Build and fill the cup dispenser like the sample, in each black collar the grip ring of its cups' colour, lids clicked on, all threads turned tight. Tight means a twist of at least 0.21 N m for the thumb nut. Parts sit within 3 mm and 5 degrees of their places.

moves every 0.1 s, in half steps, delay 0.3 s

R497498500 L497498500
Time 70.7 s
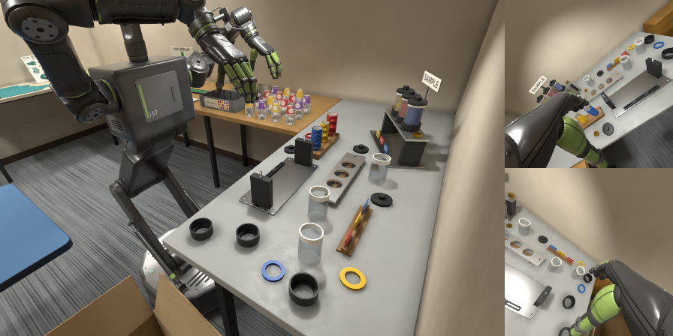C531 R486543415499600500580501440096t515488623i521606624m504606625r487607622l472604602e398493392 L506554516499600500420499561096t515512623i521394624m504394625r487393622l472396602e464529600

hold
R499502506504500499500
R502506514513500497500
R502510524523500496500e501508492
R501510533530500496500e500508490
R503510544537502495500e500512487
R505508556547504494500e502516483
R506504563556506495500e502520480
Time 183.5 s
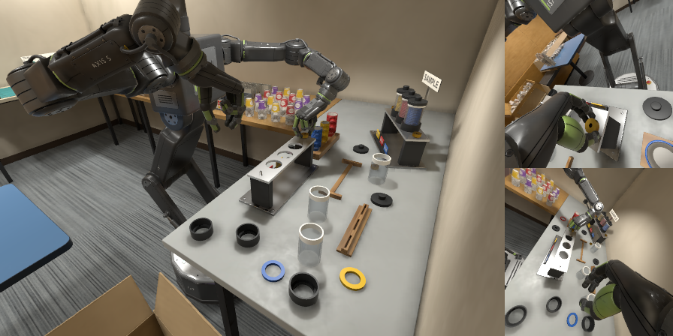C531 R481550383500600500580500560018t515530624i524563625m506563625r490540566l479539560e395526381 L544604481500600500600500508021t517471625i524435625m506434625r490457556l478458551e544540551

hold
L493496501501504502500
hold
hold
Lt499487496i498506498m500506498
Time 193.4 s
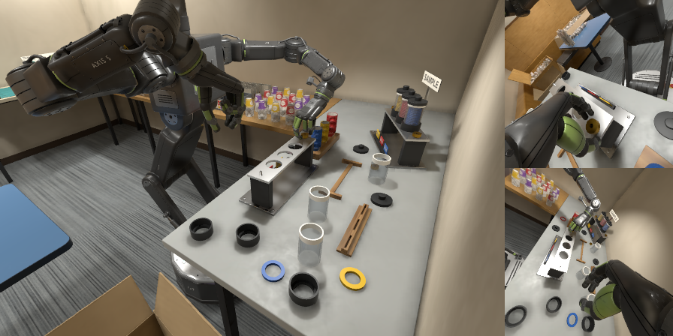C531 R481550383500600501580500560018t515530624i524563625m506563625r490540566l479539560e394526381 L544604481500600501577500564040t515481625i524426625m507426626r490460566l478461560e544538563

L498498501498430501500e493440519
L500498500498436501500
L498498501500444500500e495446494
L497496503500450500500e496472498
L497498503498452501500e499510506
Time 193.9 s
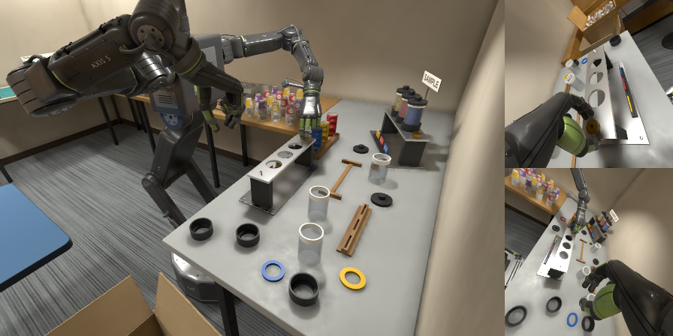C531 R481550383500600500580500560018t515530624i524563625m506563625r490540566l479539560e395526381 L544604481500600500517500599040t515481625i524426625m507426626r490460566l478461560e542528574

L498500504500444500500
L501498504500436500500
L501496502500430500500
L500498500500418500500
L500498500499404498500
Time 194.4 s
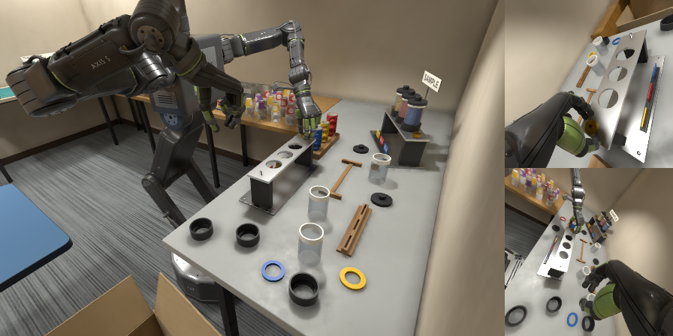C531 R481550383500600501580500560018t515530624i524563625m506563625r490540566l479539560e395526381 L543604481500600501462499592040t515481625i524426625m507426626r490460566l478461560e541526575

L498498501499396498500e513522422
L498498501500394500500
L498498501500398500500e505520402
L497502503501406502500
L497500503501438502500
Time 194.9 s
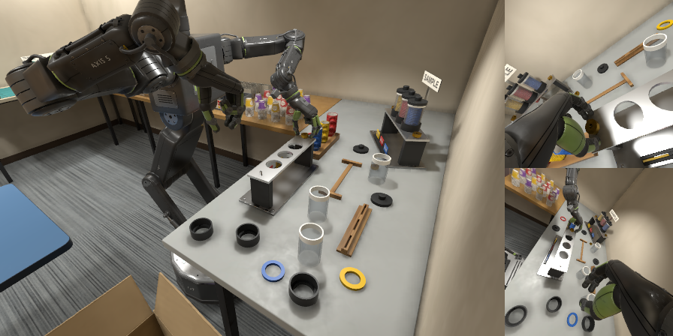C531 R481550383500600500580500560018t515530624i524563625m506563625r490540566l479539560e394525381 L544603481500600500405500530040t515481625i524426625m507426626r490460566l478461560e544533559

L498504504501474502500
hold
hold
hold
hold
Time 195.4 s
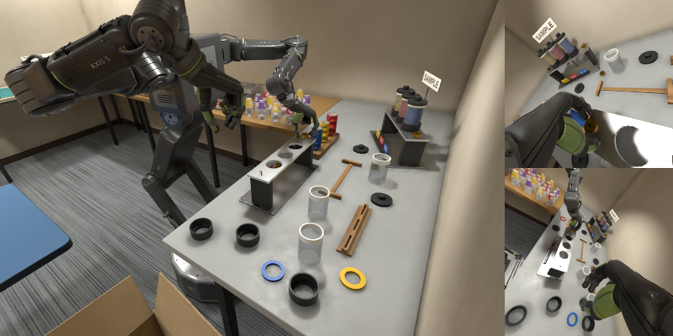C531 R481550383500600501580500560018t515530624i524563625m506563625r490540566l479539560e394526381 L544604481499600500401499484040t515481625i524426625m507426626r490460566l478461560e544537548

hold
hold
Lt500494500i500505500m500506500
L498498504
hold
Lt500495500i500505500m500506500
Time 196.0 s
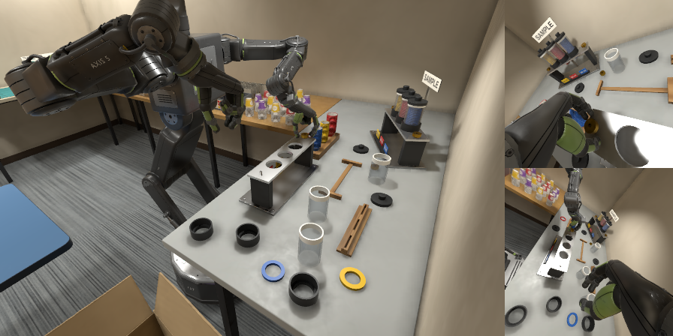C531 R481550383500600501580500560018t515530624i524563625m506563625r490540566l479539560e394526381 L544604481499600500401499484040t515481625i524426625m507426626r490460566l478461560e544537548

Lt500495500m500506500
Li500505500m500501500
Lt499500500i500505500
Lt500494498i499502499m499505498
Lt501487496i499505498m499509497r500499498l501499498
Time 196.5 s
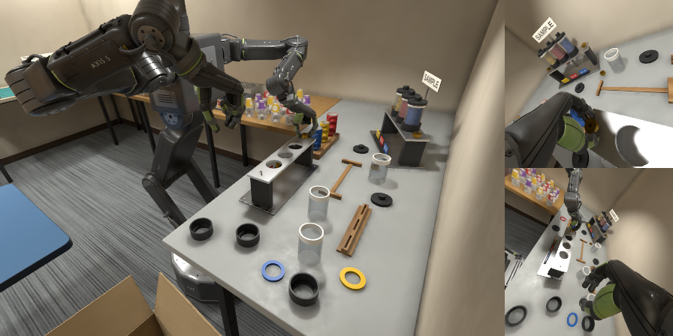C531 R481550383500600501580500560018t515530624i524563625m506563625r490540566l479539560e394526381 L544604481499600500401499484025t515473625i524434626m507432626r490460566l478461560e544537548

Lt501485496i498506498m499510497r500500497
L498498501499514498500m500509497l501499497
L498498501499548498500r500500497e505484537
L500498503500580500500r500500497l500500498
L500498503500598500500l500500498e499478587
L501498502500604500500r500500497l500500498
L501498502500606500500t501485496i500506498l500499498e489476584
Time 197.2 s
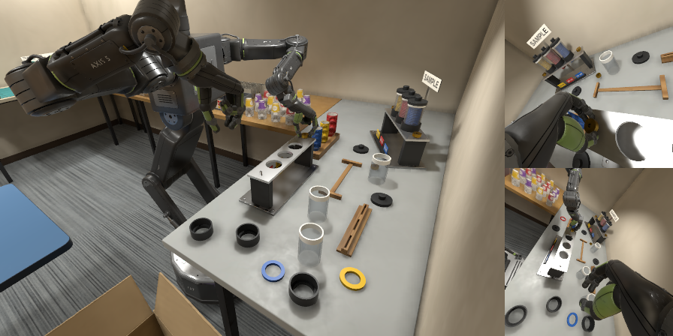C531 R481550383500600501580500560018t515530624i524563625m506563625r490540566l479539560e394526381 L544604481500600500400500508022t515471624i523435625m506434626r490460562l479460556e544535556

L500498500497600500500t500483495i499507498m500509497r500499497l500499498
L500498500497584500500t500481494i499508498m500510496l500499498e490470535
L498496501498574501500t500480493r500499498l500499498e492454509
L499496498498564501500r500499498l500499498
L499496498497554500500
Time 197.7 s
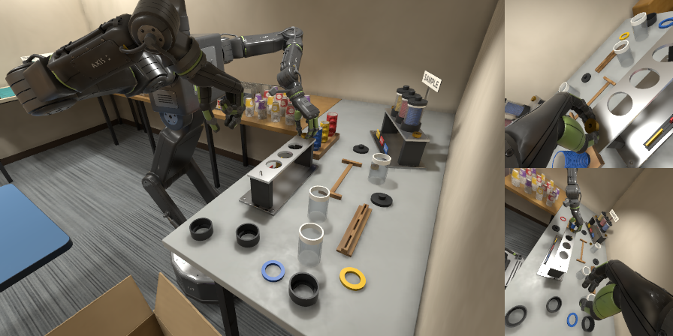C531 R481550383500600500580500560018t515530624i524563625m506563625r490540566l479539560e395526381 L543604481500600501447499585022t516472624i523435625m506435626r490459558l478459553e541528574

L502496499499548498500t500482495i499507498m500509497r500499499e501494494
L502496499499546498500t500480494r499498499
L500496500500550500500
L500496500500558500500t499479494
L500496500498562501500
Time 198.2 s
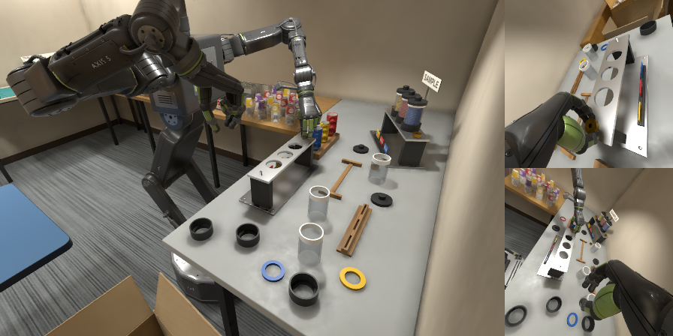C531 R481550383500600501580500560018t515530624i524563625m506563625r490540566l479539560e395526381 L543605481500600501493499600022t516472624i523436625m506435625r490458556l478458551e541522573

L500498500500574500500
L499498498500590500500
L499498498500602500500e510534421
L497498500500608500500
L496498498500608500500e501510398
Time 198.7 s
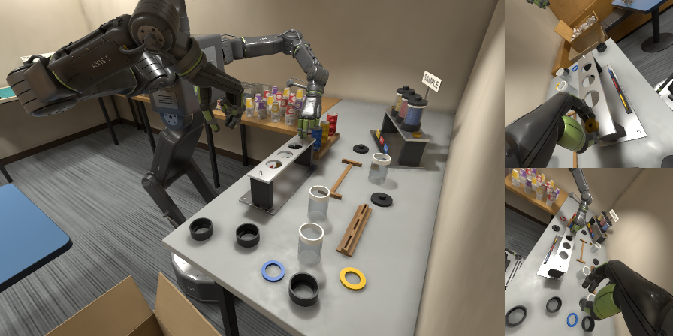C531 R481550383500600500580500560018t515530624i524563625m506563625r490540566l479539560e395526381 L544604481500600501554499584021t516472624i524435625m506435626r489457555l478458551e543537568

L496498498501608502500
L494496499501606502500
L494498499500606500500t497481493i499509497e483498408
L494496499502584499500
L494496499503544500500
